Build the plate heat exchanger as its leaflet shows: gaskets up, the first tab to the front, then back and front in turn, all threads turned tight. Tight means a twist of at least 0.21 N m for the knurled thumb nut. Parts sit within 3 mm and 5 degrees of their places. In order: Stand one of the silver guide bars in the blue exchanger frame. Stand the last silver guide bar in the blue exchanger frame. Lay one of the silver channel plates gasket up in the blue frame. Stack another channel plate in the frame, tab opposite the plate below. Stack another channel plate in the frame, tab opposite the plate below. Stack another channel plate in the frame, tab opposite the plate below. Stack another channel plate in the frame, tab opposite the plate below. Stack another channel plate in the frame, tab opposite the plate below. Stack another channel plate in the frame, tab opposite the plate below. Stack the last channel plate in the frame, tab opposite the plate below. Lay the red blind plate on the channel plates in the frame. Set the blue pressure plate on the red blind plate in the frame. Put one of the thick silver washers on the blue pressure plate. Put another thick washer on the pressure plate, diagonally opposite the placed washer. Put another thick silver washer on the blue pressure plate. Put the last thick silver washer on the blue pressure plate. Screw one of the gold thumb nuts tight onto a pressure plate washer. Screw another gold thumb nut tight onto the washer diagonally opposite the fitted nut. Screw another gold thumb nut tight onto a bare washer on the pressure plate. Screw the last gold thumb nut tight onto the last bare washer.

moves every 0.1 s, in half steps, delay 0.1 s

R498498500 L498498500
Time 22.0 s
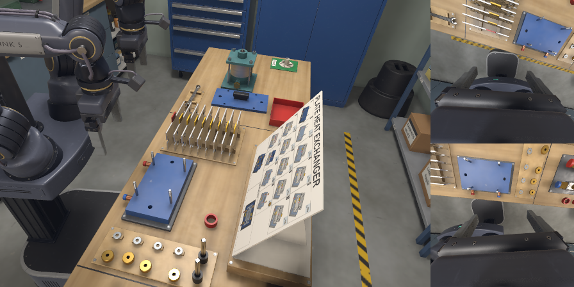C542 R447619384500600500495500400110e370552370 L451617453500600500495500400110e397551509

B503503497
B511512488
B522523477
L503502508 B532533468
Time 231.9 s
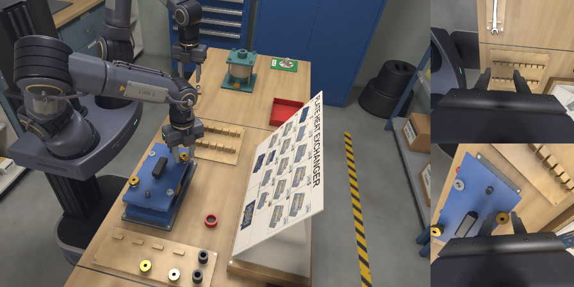C542 R486666414501600500574499567039e428572376 L486642490500600500597500476050e430550534

R498500501498380499500
R498500501499378498500
R498498501500378500500
R498498501498388501461
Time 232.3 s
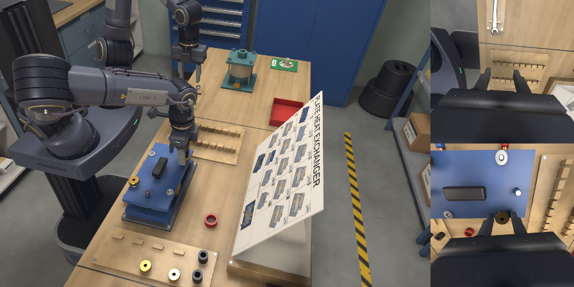C542 R486666414501600500506500600039e428576371 L486642490500600500597500476050e430550534

R500500500498426501500
R498500501500474500500
hold
hold
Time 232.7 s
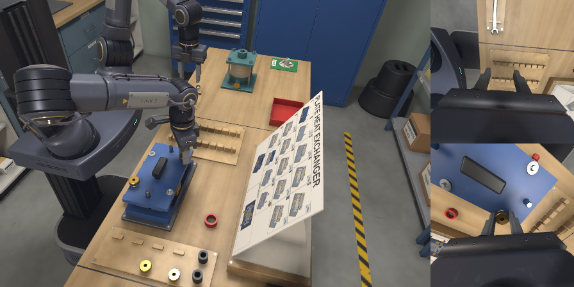C542 R486666414501600500463500593029e429579368 L486642490500600500597500476050e430550534

R498498501500500500500
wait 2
R498498501500550500500
R498498501500600500500e496482516
R498498501502618499500
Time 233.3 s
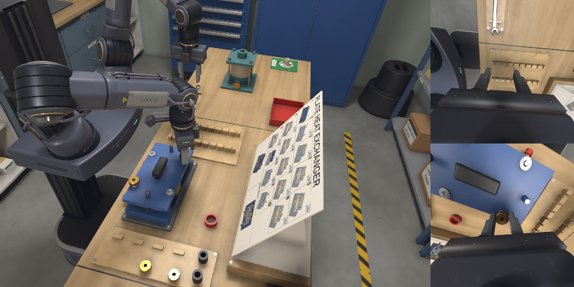C542 R486666414501600500497500600029e429577370 L486642490500600500597500476050e430550534

R498498501502622499500
R498498501502622499500
R498498501502622499500
R498498501502620499500
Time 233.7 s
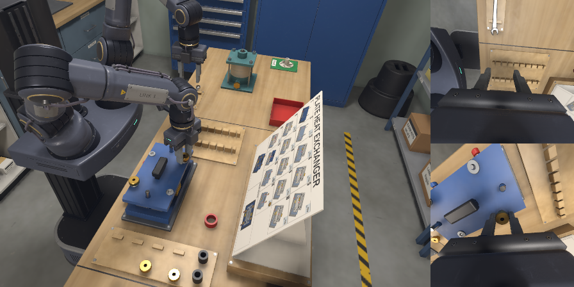C542 R486666414501600500569500573029e428573374 L486642490500600500597500476050e430550534

R498498501502620499500
R498498501501620498500
R498498501501624498500e497484520
R498498501501622498500
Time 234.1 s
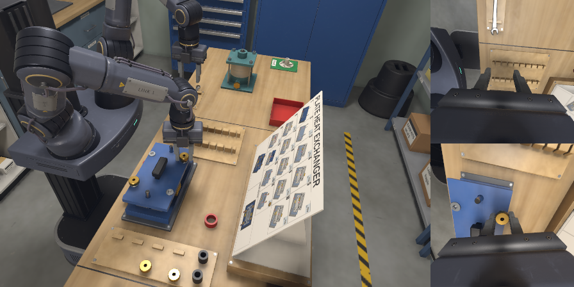C542 R486666414500600500600500493029e427568380 L486642490500600500597500476050e430550534

R498498501501622498500
R498498501500622500500
R498498501500622500500
R498498501500624500500
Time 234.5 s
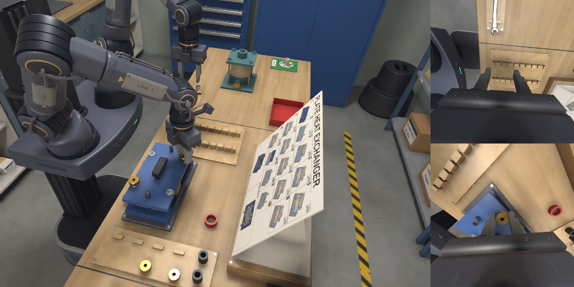C542 R486666414500600500556500417029e427565385 L486642490500600500597500476050e430550534

R498498501502622499500
R498498501502624499500
R498498501500620500500
R498498501502622499500
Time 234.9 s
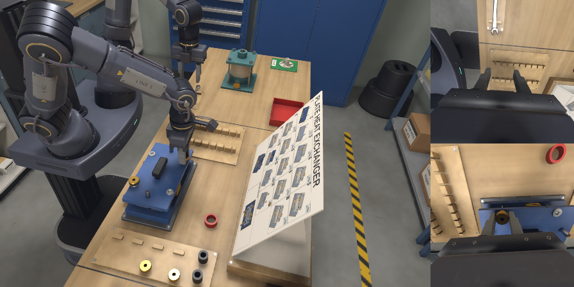C542 R486666414501600500471500404029e426562391 L486642490500600500597500476050e430550534

R498498501502622499500
R498498501502622499500e498492521
R498498501502622499500
R498498501502622499500
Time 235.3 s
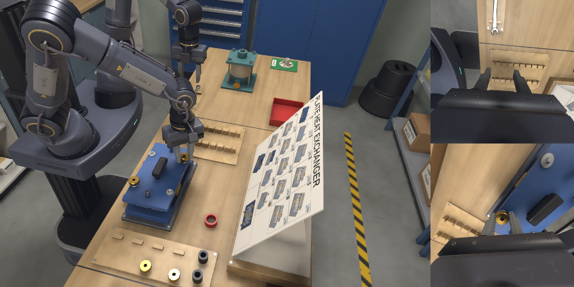C542 R486666414500600500407500463029e426560397 L486642490500600500597500476050e430550534

R498498501499622498500
R498498501499624498500
R498498501502624499500
R498498501502622499500
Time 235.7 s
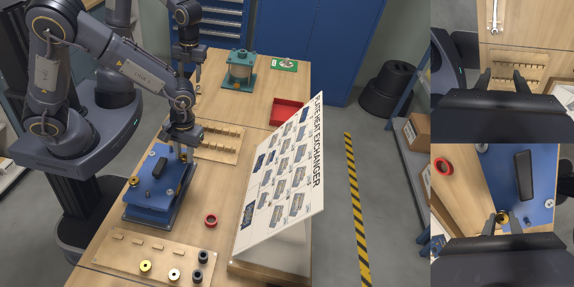C542 R486666414500600500419500558029e426557406 L486642490500600500597500476050e430550534

R498498501499616498510e500494527
R498498501500572500500
R498498501500528500500
hold
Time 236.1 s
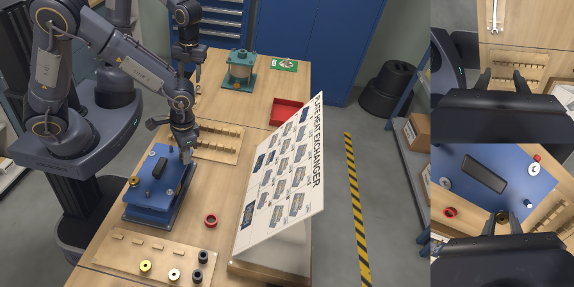C542 R486666414501600500462500592029e427557409 L486642490500600500597500476050e430550534

hold
hold
hold
hold
R498498501500492500500
